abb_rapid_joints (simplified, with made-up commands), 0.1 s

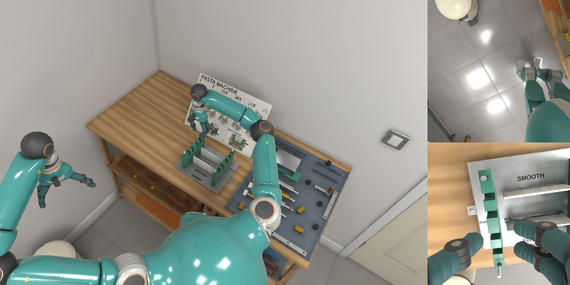R joints 103 55 -71 71 -82 100 13, 566 -225 205, -1 -1 -100, -90 -43 1, 27, tips 0 -23 145, 12 22 146, -12 21 146. L joints 150 93 -97 102 -52 115 -46, 329 329 408, 0 0 -100, 0 -100 0, 126, tips 0 75 145, 12 -74 147, -12 -74 147. Torso joints 469. Base. Camera -258 166 1249, 54 -32 -78, -43 -90 6
T_ROB_R: MoveAbsJ [103.3,55.3,-71.3,70.6,-81.5,99.8,13.3], v10, fine, tool0;
T_ROB_R: g_MoveTo 27.3;
T_ROB_R: Set_thumb [0.0,-22.9,145.4];
T_ROB_R: Set_index [11.5,21.5,146.2];
T_ROB_R: Set_middle [-11.5,21.5,146.3];
T_ROB_L: MoveAbsJ [150.5,93.0,-97.5,102.3,-52.0,115.0,-45.6], v10, fine, tool0;
T_ROB_L: g_MoveTo 126.1;
T_ROB_L: Set_thumb [0.0,75.1,145.4];
T_ROB_L: Set_index [11.5,-74.1,146.5];
T_ROB_L: Set_middle [-11.5,-74.1,146.5];
Set_torso [468.6];
Set_base [0.0,0.0,0.0];

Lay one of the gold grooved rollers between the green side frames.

T_ROB_R: MoveAbsJ [103.3,55.1,-71.4,70.2,-81.6,99.8,13.1], v100, fine, tool0;
T_ROB_R: g_MoveTo 27.2;
T_ROB_R: Set_thumb [0.0,-22.8,145.3];
T_ROB_R: Set_index [11.5,21.0,146.1];
T_ROB_R: Set_middle [-11.5,21.0,146.2];
T_ROB_L: MoveAbsJ [150.4,92.9,-97.5,102.1,-52.1,114.9,-45.7], v300, fine, tool0;
Set_base [24.1,26.0,-5.0];
